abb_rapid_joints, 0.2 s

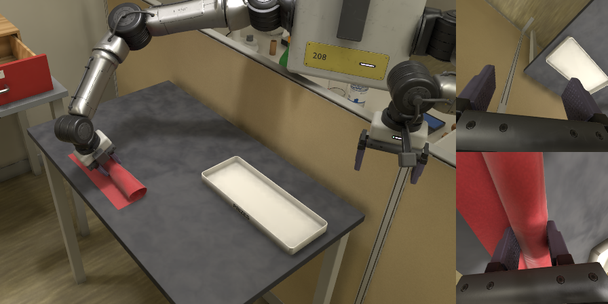R joints 56 73 -90 74 104 -80 -65, 356 -574 34, -39 23 -89, -77 45 46, 39. L joints 91 39 -82 114 94 -98 76, 460 141 327, 0 0 -100, 0 -100 0, 94. Torso joints 368. Base. Camera 1221 71 876, -76 -25 -60, -34 94 4
T_ROB_R: MoveAbsJ [56.1,73.4,-90.0,73.5,103.7,-80.3,-64.7], vmax, fine, tool0;
T_ROB_R: g_MoveTo 38.7;
T_ROB_L: MoveAbsJ [91.0,39.0,-82.1,114.4,94.3,-97.5,75.7], vmax, fine, tool0;
T_ROB_L: g_MoveTo 94.0;
Set_torso [367.7];
Set_base [0.0,0.0,0.0];

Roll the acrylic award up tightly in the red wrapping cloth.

T_ROB_R: MoveAbsJ [55.9,72.7,-89.9,72.3,104.0,-81.5,-65.0], vmax, fine, tool0;
T_ROB_R: g_MoveTo 52.6;
T_ROB_L: MoveAbsJ [91.0,39.0,-82.1,114.5,94.3,-97.5,75.8], vmax, fine, tool0;
